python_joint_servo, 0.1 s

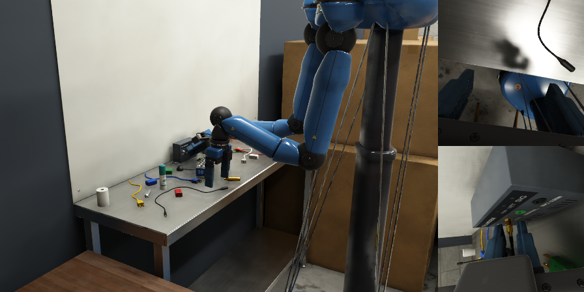R joints 25 4 82 60 -49 -5, 608 -300 51, 85 32 -42, -23 -49 -84, 18. L joints -15 2 113 1 -110 170, 438 120 81, 7 -3 -100, -42 -91 0, 94. Torso joints 802. Base. Camera 278 1481 606, 11 -95 -28, -99 -11 0
right.servo_j([0.433, 0.063, 1.431, 1.052, -0.847, -0.087])
right.gripper.move(0.018)
left.servo_j([-0.253, 0.036, 1.966, 0.015, -1.927, 2.965])
left.gripper.move(0.094)
torso.move(0.802)
base.move(0.000, 0.000, 0.000)

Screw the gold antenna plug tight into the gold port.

right.servo_j([0.415, 0.060, 1.467, 0.943, -0.851, -0.022])
right.gripper.move(0.022)
left.servo_j([-0.254, 0.035, 1.967, 0.014, -1.928, 2.965])
